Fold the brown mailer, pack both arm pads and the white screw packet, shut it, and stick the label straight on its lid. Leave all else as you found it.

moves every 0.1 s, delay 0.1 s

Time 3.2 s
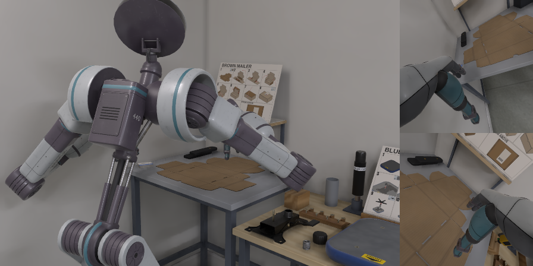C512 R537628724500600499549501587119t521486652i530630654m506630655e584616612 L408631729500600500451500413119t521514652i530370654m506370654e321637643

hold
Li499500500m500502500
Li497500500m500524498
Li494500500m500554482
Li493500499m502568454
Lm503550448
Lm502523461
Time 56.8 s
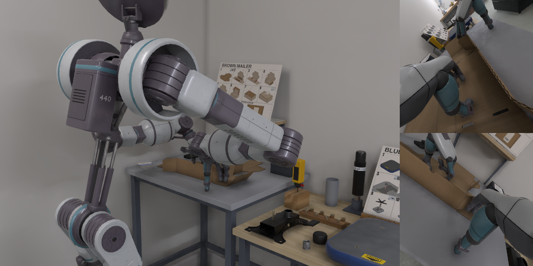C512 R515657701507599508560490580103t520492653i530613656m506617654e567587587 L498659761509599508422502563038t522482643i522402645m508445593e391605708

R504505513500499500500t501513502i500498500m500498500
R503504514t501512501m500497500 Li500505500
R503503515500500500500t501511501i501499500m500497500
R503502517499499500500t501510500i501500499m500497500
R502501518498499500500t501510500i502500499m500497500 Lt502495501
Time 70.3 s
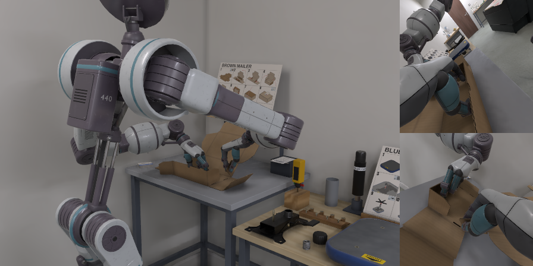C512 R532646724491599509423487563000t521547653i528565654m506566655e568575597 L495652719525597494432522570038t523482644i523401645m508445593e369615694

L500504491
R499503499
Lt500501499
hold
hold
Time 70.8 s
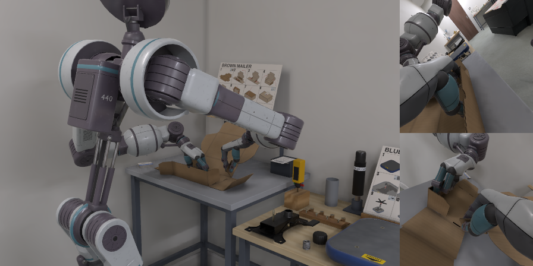C512 R532647725491599509423487563000t521547653i528565654m506566655e568575597 L495653716526596492433524570038t522482643i523401645m508445593e368616691

R499503498 L499503499
R498503496 L498504497
L498504497
R498502498
R499502500 Lt501500501
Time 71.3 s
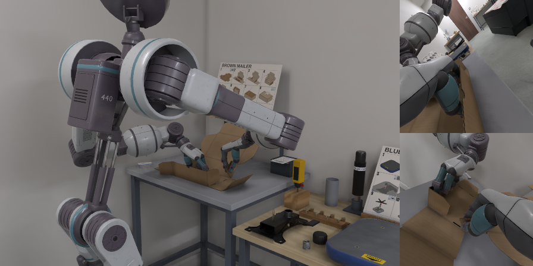C512 R532647724491599509423487563000t521547653i528565654m506566655e569575597 L495654715526596492433524570039t522483643i523401645m508445593e368617691

hold
hold
R505501494 L505502494
R512501485 L512502485
R518501479 L517501479
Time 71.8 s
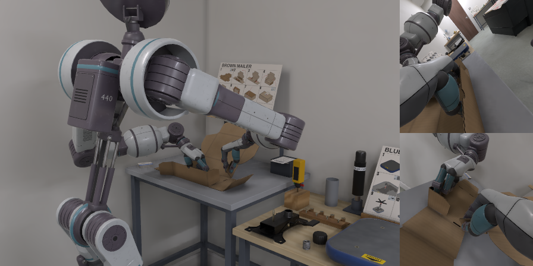C512 R533647722491599509423487563000t521547653i528565654m506566655e569575596 L496654714526596492433524570039t523483644i523401645m508445593e368617691

R519502477 L518501478
R518502478e510498480 L518501479t500500499
R517502480t506524491e510497481 L517501479
R518500480 L517500479
R517502479500499500500 L517502478
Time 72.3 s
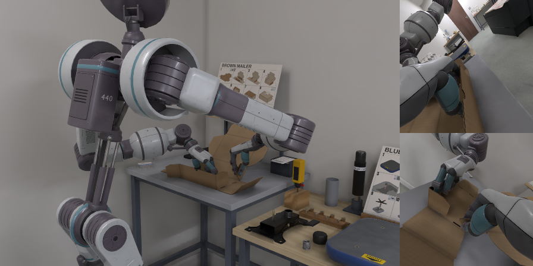C512 R542647711491599509423487563000t521547653i528564654m506566655e575575585 L506654703526596492433524570038t522482643i523401645m508445593e374620689

R518501479 L518501478t500500501
R519501479 L518500479500500499500
R518501479e508496480 L518500479
R517501479 L517501480
R513500486 L514505486500499500500
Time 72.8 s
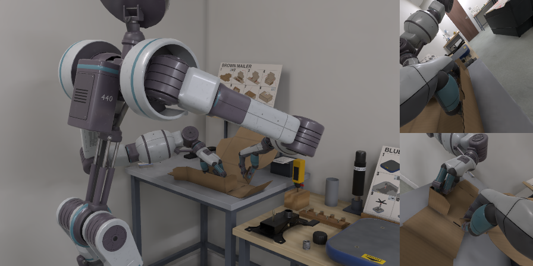C512 R552647700491599509423487562000t521547653i528565654m506566655e579575574 L515654691527596492433524570039t522483644i523401645m508445593e380624686

L509512493500498500500
L505515499499497500500
L504515500
R500501500 L503515499500498500500
hold
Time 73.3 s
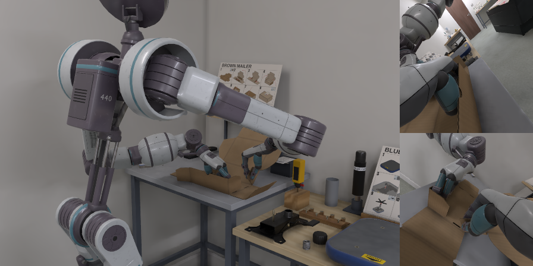C512 R554647697491599509423487562000t521547653i528565654m506565654e580574571 L519657689526596493430523568036t523480642i523401645m508445593e384626683

L503514498t500503502
L503513498498501498500t500504502
Lt500505503
R501499501
L503517498t499505504
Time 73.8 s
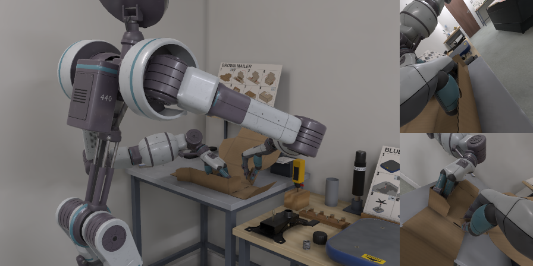C512 R554647697491599509423487562000t521547653i528565654m506565654e580574570 L519658689525597495430521568036t523480641i523401645m508445593e384626684

L503524498t499505504
R498502498500500496500 L502526498
R494505495500499491500 Lt499506505
R491508493500500489500
R490510493500502490500
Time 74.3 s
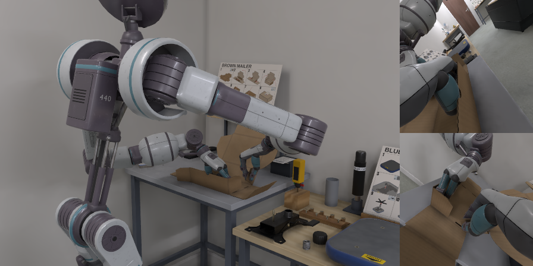C512 R552648695499600510422493562000t521547653i527565655m506565654e580573570 L519658689523597497429519568035t522479640i523401645m508445593e384625684

R488512493502504491500 Lt499508506
R488514493503505491500
R492515494503504494500e503498492
R496514497 Lt499506504i500501499
R499515498 L503513499t501501498i501504494
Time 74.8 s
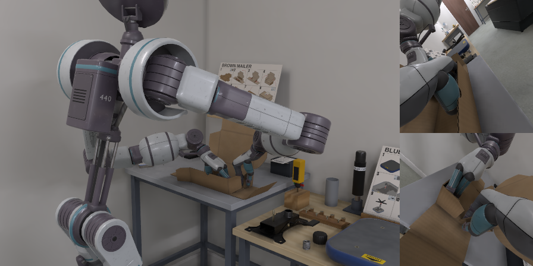C512 R548654693515598514426502567000t520547653i527565654m506565653e582571565 L518658689522597497429519568034t522478640i523401645m508445593e384625685

R500517499 L502498501t501499500i500504500
R501514500 L502482505t502492498i501509499m501501496
Rt504525490i501484493m500493497 L500467508t502487496i501512499
L492468520497500497500m500500496
L482478537497499500500t500507501i499492500m500500499
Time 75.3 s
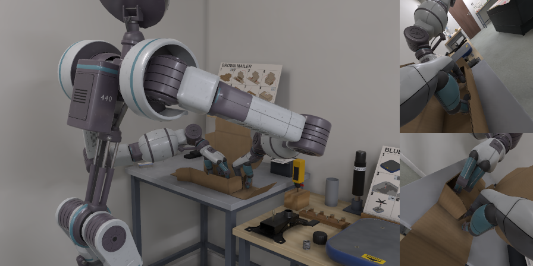C512 R548656692514598514426501567000t520547653i527564654m506565653e582572565 L518649691526596494430523568019t524470637i524413641m509446589e384624686

R502513500 L477485548496499501500t500510502i499489501m500500504
L476486551496499502500t500506502i499495500m500500502e491485516
L476487550496499503500t500504499i500498497m500500504
L476486550497499503500t500499499i500501500m500500501
L476486550497499503500t500503500i500498499
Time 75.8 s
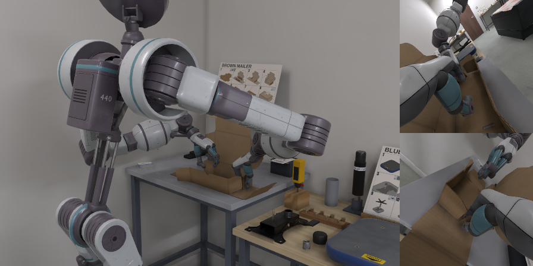C512 R548656692514598514426501567000t520547653i527564654m506565653e582572565 L506640715524596488428526565029t524476637i524407640m509446592e379617695

L476486550497499503500t500501499i500499498
L476487549497499503500
L477487549497499503500
L483501548496498500500
L492513539496498497500
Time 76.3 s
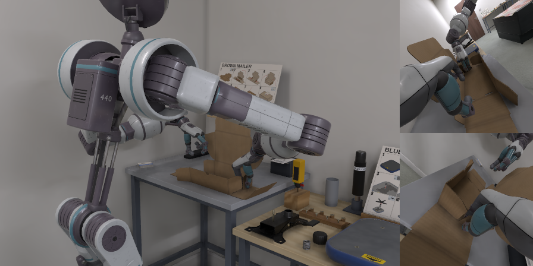C512 R548656692514598514426501567000t520547653i527564654m506565653e582572565 L492632740521596483426527562031t524478636i524405638m509446592e377607704

L498515519
hold
L502502500
hold
hold
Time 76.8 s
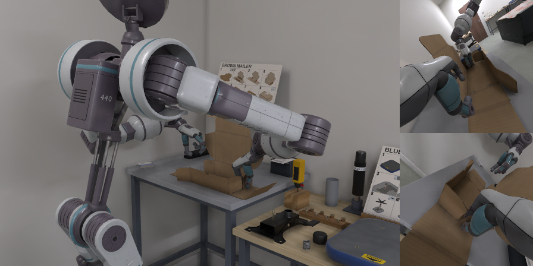C512 R548656692514598514426501567000t520547653i527564654m506565653e582572565 L491635747524595481426531560032t524478636i524405638m509446592e379606705

R501501501500500500500 L501501502
hold
hold
hold
R500504500
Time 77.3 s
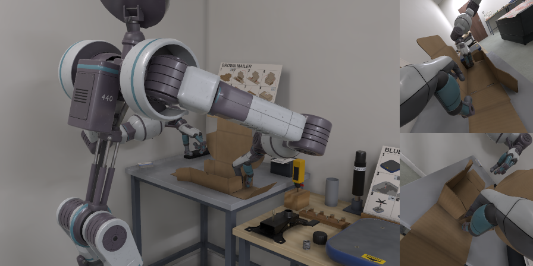C512 R548656693515598515426501567000t520547653i527564654m506565654e582572564 L491635748524595481426531560032t524478636i524405638m509446592e379606706

hold
R500505500 L500505504499500499500
R501507500499500501500 L501513515497500497500
R501510499498500502500 L501520526495499495500
R502512500498500502500 L501523531494499494500
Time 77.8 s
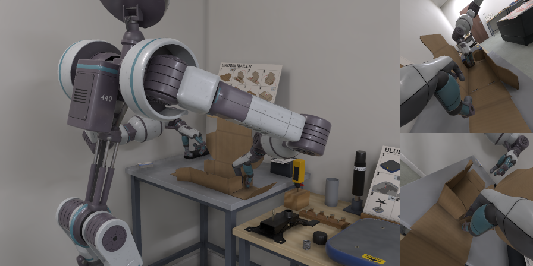C512 R548656693514598514426501567000t520547653i527564654m506565654e582572565 L492638751527594478427535559032t524478636i524405638m509446592e381606706

R502512500498500502500 L502524533495499494500
R502512499 L501529536495498493500
L501533536494498493500
L501524524496499496500
L502510510
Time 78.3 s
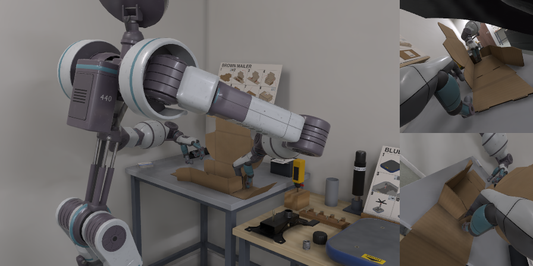C512 R548656693512598513426500567000t520547653i526564654m506565653e582573565 L492651768540586468432551552032t524478636i524405638m509446592e398604709

R502512499 L501502502
hold
hold
hold
L502501502
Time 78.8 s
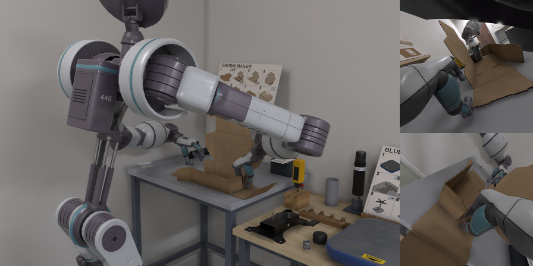C512 R548656693512598513426500567000t520547653i526564654m506565653e582573565 L492652769540586469432550553032t524478636i524405638m509446592e400603710

L503500503
L503500503
hold
hold
R501515499 L515501506
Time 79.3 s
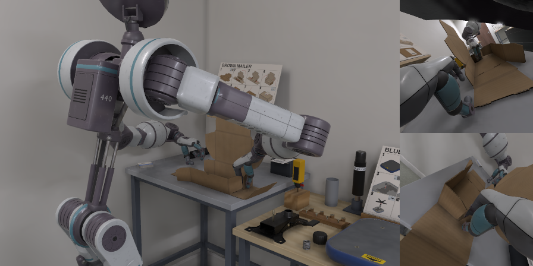C512 R548656693512598513426500567000t520547653i526564654m506565653e582573565 L492651770539586469432550553032t524478636i524405638m509446592e401602711

R501519500 L527500508
R500522500 L532499497m500500501
R500525499 L524502484
L505504481
R501525499 L488502485
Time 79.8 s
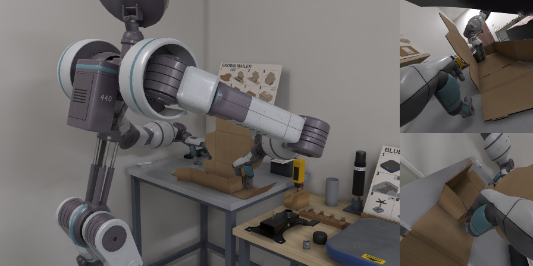C512 R548656693512598514426499567000t520546653i526563654m506564653e581573565 L503651766539587469431550553032t524478636i524405638m509446593e409601711

L481502485501500500500
L484501481501500501500e463514488
L491501476502500503500
L496502475503500505500
L502502473505500505500i500500501
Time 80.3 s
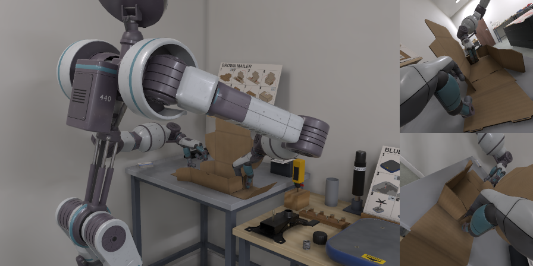C512 R548656693512598514426500567000t520545653i527562653m506563652e581574565 L495651755536589473429545554031t524478636i524406638m509446593e392609704

L506502474506499504500
L511502475507499502500i500501501
L516503477508498500500
L523505478508498499500
L527505483507498497500
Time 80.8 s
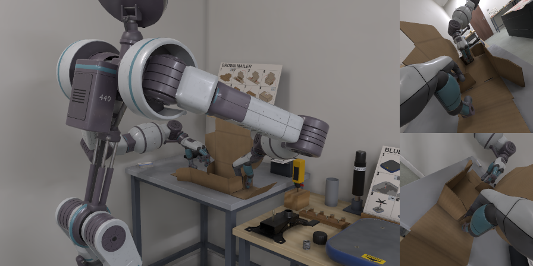C512 R548657693512598514426500567000t520545653i527562653m506563652e581573566 L499651742533593485426535557031t524478636i524407639m509446593e381614698

L530500492506498495500i500499500
L525501498504498496500t499502503i499497503
L500502507499500501500
L473503516494503505500i499497503
L460503527490504505500
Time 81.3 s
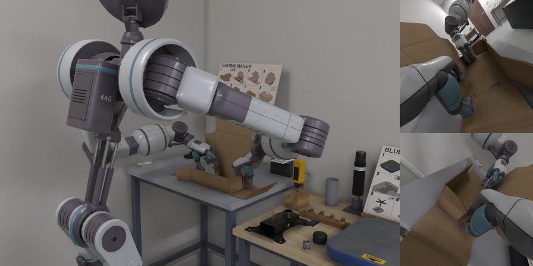C512 R548657693512598514426500567000t520545653i527562653m506563652e581574566 L505651739535593491426534558034t523480639i523403641m509446593e383618695

L460503533490504503500i500499500
L463505534496504507500i500501499
L465507533503504511500
L465507532507504514500
L467508530508504514500
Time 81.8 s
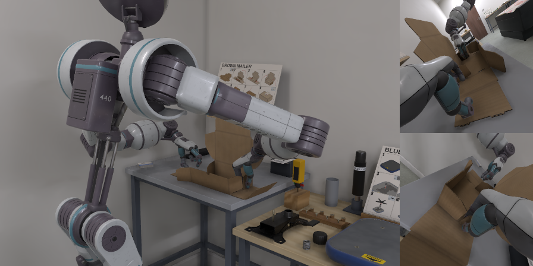C512 R548657693512598514426500567000t520545653i527562653m506563652e581573566 L484653754523596483426528561034t523480639i523404641m509446593e380609702

L480506520506503510500
L494504509
hold
L502502502
L501503502
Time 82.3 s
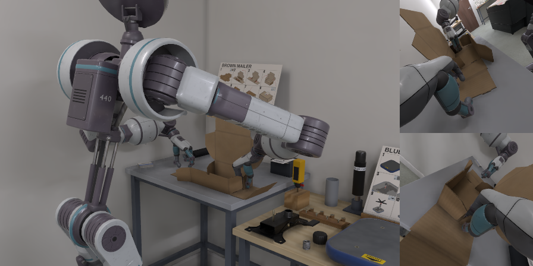C512 R548657693512598514426500567000t520545653i527562653m506563652e581573566 L476654760512599490426516565034t523480639i523404641m509446593e378604707

L502508502
L503514502
L503517502
L503517501500499500500
L506511498
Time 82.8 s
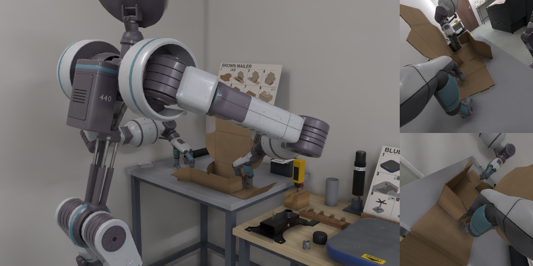C512 R548657693512598514426500567000t520545653i527562653m506563652e581573566 L476659760512599490425516565034t523480639i523404641m509446593e379605706

L508507495
L510507493
L510507494t501501501
L508507496
Lt501501502
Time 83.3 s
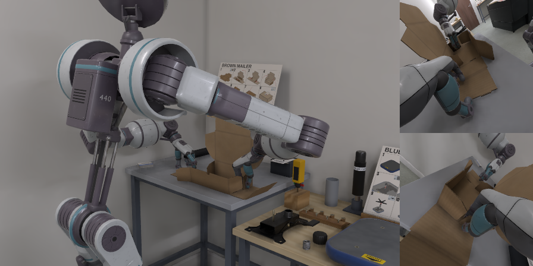C512 R548657693512598514426500567000t520545653i527562653m506563652e581573566 L479659758511599491425515564035t523480639i523404641m509446593e379606705

hold
hold
L505504499
L505501498t501499501e499499501
L505499499t502498500
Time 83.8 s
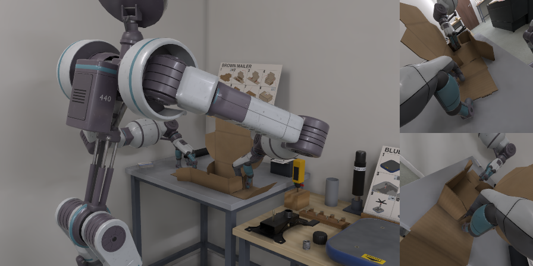C512 R548657693512598514426500567000t520545653i527562653m506563652e581574566 L479659757511599491425514564037t522482640i523404641m509446593e379606705

L505497499498500499500t502496499
L505494499
L505492499t501494498
L506491498t500494497
R501525498 L506491497498500499500t500494497
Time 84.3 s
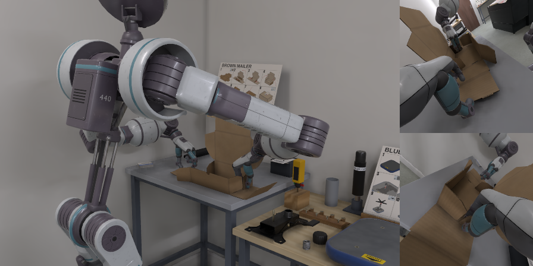C512 R548657693512598514426500567000t520545653i527562653m506563652e581573566 L480655757512599490425515564037t524483641i523404641m509446593e378605706

L507491496t500493496
L508492496
Lt500493496
L506501497
Lt499494497
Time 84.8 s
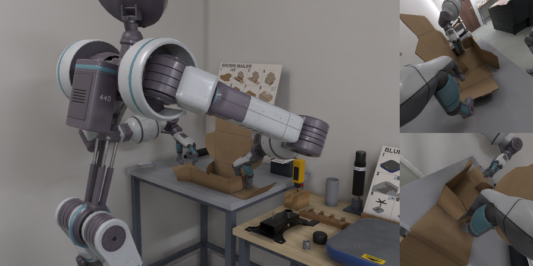C512 R548657693512598514426500567000t520545653i527562653m506563652e581573566 L480649756512599490425516564035t524480639i523404641m509446593e377604707

Lt499494498
hold
L507504497t499495498
L512495493498501499500
L517485487498501498500
L522482482497501498500t498495499
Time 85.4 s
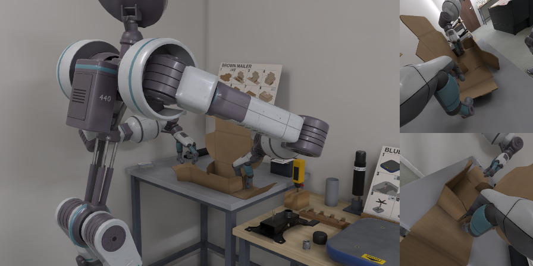C512 R548657693512598514426500567000t520545653i527562653m506563652e581573566 L481648755512599489425516564034t524480638i523404641m509446593e377604707

L524487480497500498500
L525492479497500498500
L525496479t500501501
L524501479498500498500t501504502
L520505482498500498500
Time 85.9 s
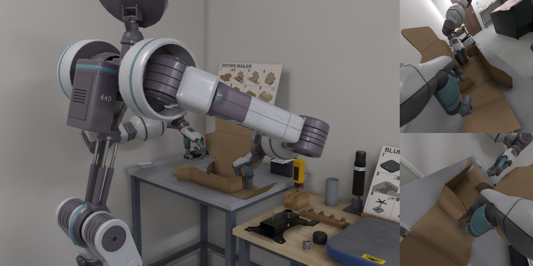C512 R548657693512598514426500567000t520545653i527562653m506563652e581573566 L492640744515598487426520564030t522475637i523404641m509446593e380606706

L497499493
L474488504500499501500
L466486501501491503500
L472491490500482504500
L481494483500475505500
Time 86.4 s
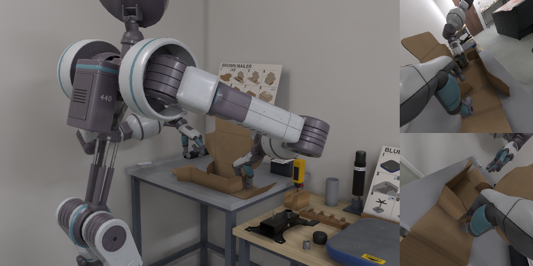C512 R548657693512598514426500567000t520545653i527562653m506563652e581573566 L487635739515598488422520560034t523479639i523404641m509446593e372606704

L486495481500472506500
L488496481501470506500
L488497481501470506500
L488497481501471506500
L488497481500471506500
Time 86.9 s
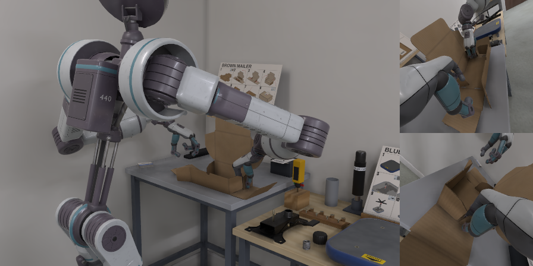C512 R548657693512598514426500567000t520545653i527562653m506563652e581573566 L478632729509600496401509514034t523479639i523404641m509446593e348604694

L488497481500470506500e484508480
L489497483501472506500e492513480
L494499490501482504500e498509488
hold
L502503502
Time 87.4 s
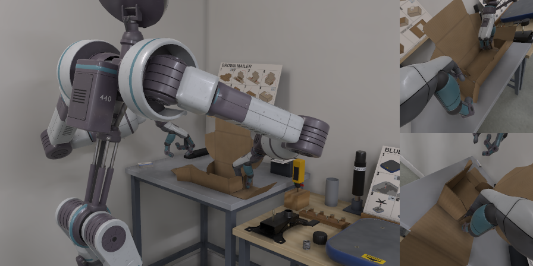C512 R548657693512598514426500567000t520545653i527562653m506563652e581574566 L471629719501600500406501467034t523479639i523404641m509446593e340607685

hold
hold
hold
L502503503
L502504503
hold
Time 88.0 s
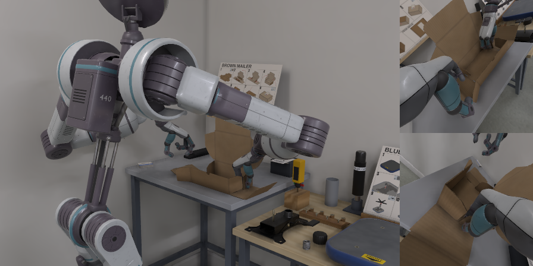C512 R548657693512598514426500567000t520545653i527562653m506563652e581573566 L471629719501600500406501467034t523479639i523404641m509446593e341607686

hold
hold
L504514523499515498500
L506524543498529495500
L503526556498533493500
L500524555498531493500
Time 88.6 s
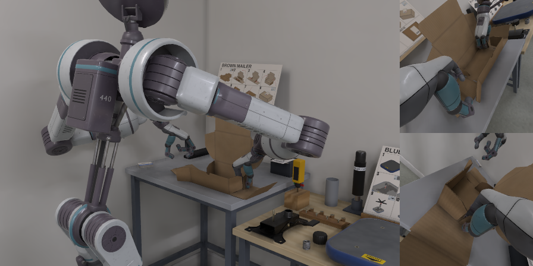C512 R548657693512598514426500567000t520545653i527562653m506563653e581574566 L472634727503600499401503487034t523479639i523404641m509446593e340602690

L500524552498531493500
L502525551498532493500
L507529548498532493500
L512533542499531493500
L513533532499527495500
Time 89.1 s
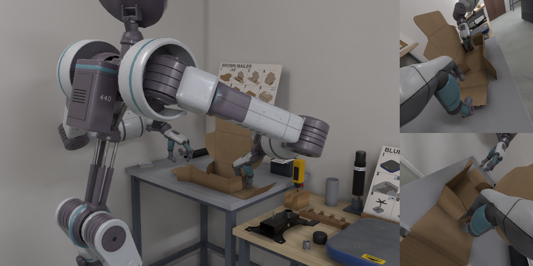C512 R548657693512598514426500567000t520545653i527562653m506563653e581573566 L473646752514599491411517543034t523479639i523404641m509446593e359601703

L509520519500516498500
L505508508
L501503502
hold
hold
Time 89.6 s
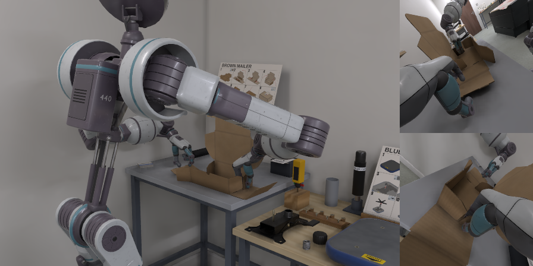C512 R548657693512598514426500567000t520545653i527562653m506563652e581573566 L476654760517598486426522564034t523479639i523404641m509446593e376602708

L505504499
L508505495
L509505492
L508504493
L506503496
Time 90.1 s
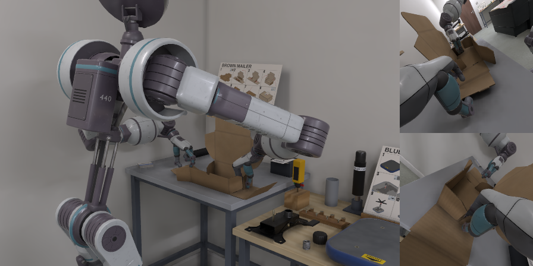C512 R548657693512598514426500567000t520545653i527562653m506563652e581573566 L478654758516598487426521563034t523479639i523404641m509446593e376603707

L504503500t499500500
hold
hold
L504503500t500498500
L506504500t501498499
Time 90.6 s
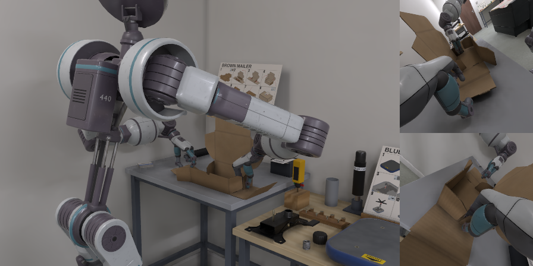C512 R548657693512598514426500567000t520545653i527562653m506563652e581573566 L479654757516598487426521563035t522481640i523404641m509446593e376603707

L506504500
L505504500499500500500
Lt500497499
hold
L505504499
L506501499t499497499
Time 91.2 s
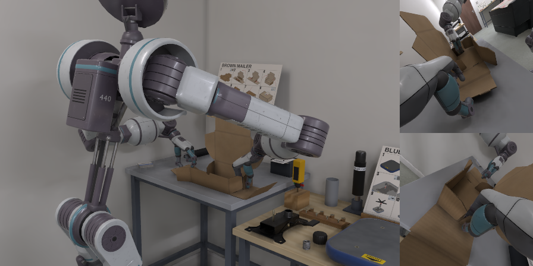C512 R548657693512598514426500567000t520545653i527562653m506563652e581573566 L479654757516598487425521563035t524481639i523404641m509446593e376603707

L506498498
L507496497t499496499
L508495496
L511491494
L514487491498500499500
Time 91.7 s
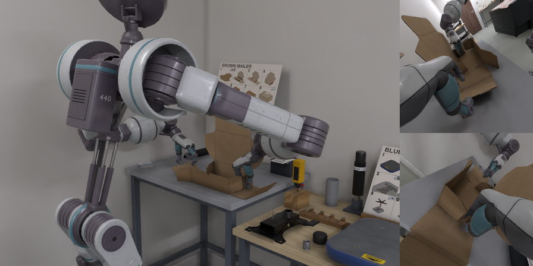C512 R548657693512598514426500567000t520545653i527562653m506563652e581573566 L480650755516598487425520563035t523480639i523404641m509446593e376603707

L516486488
L518489486
L519491485
L520494485t499499501
L520497485499500499500
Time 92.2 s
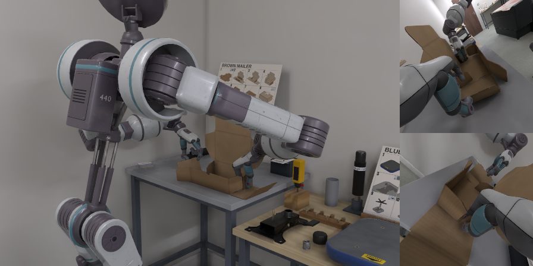C512 R548657693512598514426500567000t520545653i527562653m506563652e581574566 L488642748516598486425521563033t523478638i523404641m509446593e376603707

L520500484t499500501
L520503484
L516504486
L497495494
L476484501500498501500
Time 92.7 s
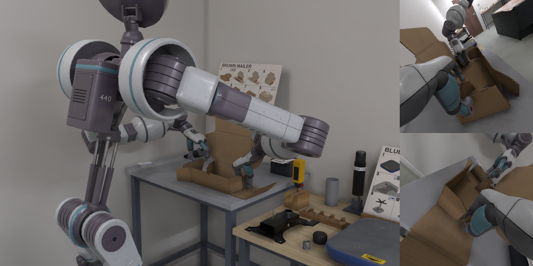C512 R548657693512598514426500567000t520545653i527562653m506563652e581573566 L496641739517598486426522563033t522479639i523404641m509446593e380606706

L470481497500490503500t501500500
L476487487500482505500
L483493481500476506500t501501500
L487495481501472506500
L488497481501471506500
